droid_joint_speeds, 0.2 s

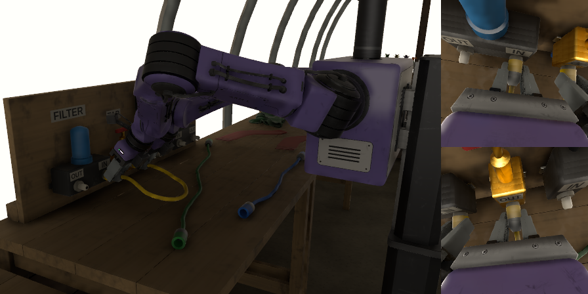R joints 91 -6 74 63 -100 -76 -80, 630 111 78, 63 3 -77, 6 -100 1, 28. L joints 114 44 47 104 -109 -53 -85, 624 231 78, 64 4 -77, 6 -100 0, 28. Torso joints 719. Base. Camera -117 974 432, 47 -84 -26, -87 -49 1

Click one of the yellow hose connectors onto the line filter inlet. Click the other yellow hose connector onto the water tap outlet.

[0.09, 0.12, -0.03, 0.34, 0.00, -0.12, 0.25, 0.80, 0.10, 0.11, -0.03, 0.25, -0.08, -0.12, 0.16, 1.00, -0.003, 0.005, 0.000, 0.00]
